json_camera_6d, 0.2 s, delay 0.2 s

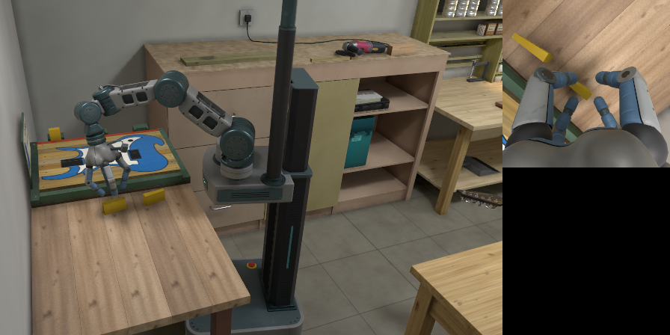R -464 67 1546, 19 92 34, -88 32 -36, 49, tips 0 -34 157, 36 0 158, 0 35 157, -35 0 158. Base. Camera 1770, 6 -87 -49
{"arm": {"position": [-0.464, 0.067, 1.546], "rotation": [0.438, 0.232, -0.869, -0.878, 0.317, -0.358], "gripper": 0.049, "thumb": [0.000, -0.034, 0.157], "index": [0.036, 0.000, 0.158], "middle": [0.000, 0.035, 0.157], "ring": [-0.035, 0.000, 0.158]}, "base": [0.000, 0.000, 0.000]}

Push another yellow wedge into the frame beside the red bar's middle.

{"arm": {"position": [-0.470, 0.068, 1.550], "rotation": [0.672, 0.239, -0.701, -0.716, 0.452, -0.533], "gripper": 0.039, "thumb": [0.000, -0.030, 0.157], "index": [0.030, 0.000, 0.157], "middle": [0.000, 0.030, 0.156], "ring": [-0.030, 0.000, 0.156]}, "base": [0.000, 0.000, 0.000]}
